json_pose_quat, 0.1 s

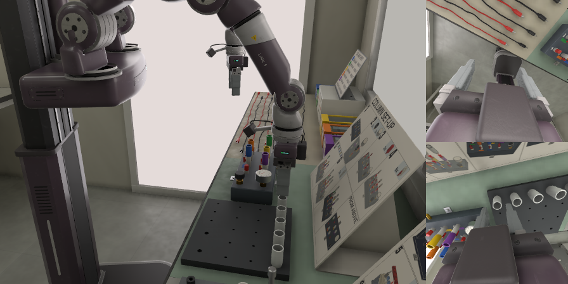R 505 -299 872, 1 0 -100, -28 -96 -1, 39. L 444 219 984, 0 0 -100, 0 -100 0, 94. Base. Camera 294 -1039 1297, 5 92 -38, 100 -6 -1
{"right": {"position": [0.505, -0.299, 0.872], "rotation": [0.002, -0.990, 0.144, -0.004], "gripper": 0.039}, "left": {"position": [0.444, 0.219, 0.984], "rotation": [0.000, 1.000, 0.000, -0.001], "gripper": 0.094}, "base": [0.000, 0.000, 0.000]}

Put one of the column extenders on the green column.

{"right": {"position": [0.505, -0.299, 0.851], "rotation": [-0.001, -0.990, 0.144, -0.006]}}
